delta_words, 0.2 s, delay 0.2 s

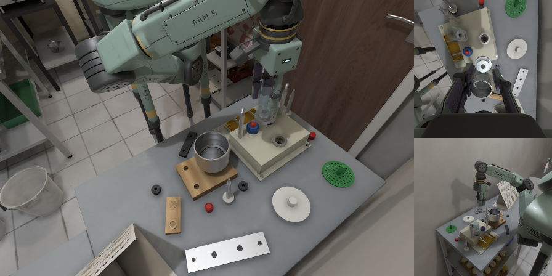R 116 348 388, 4 100 3, 32 1 -95, 39. Base. Camera 609, -4 78 62, 100 6 0

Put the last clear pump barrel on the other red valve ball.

R left 2 down 67 away 69 tipnear 1 tipleft 2 close 39
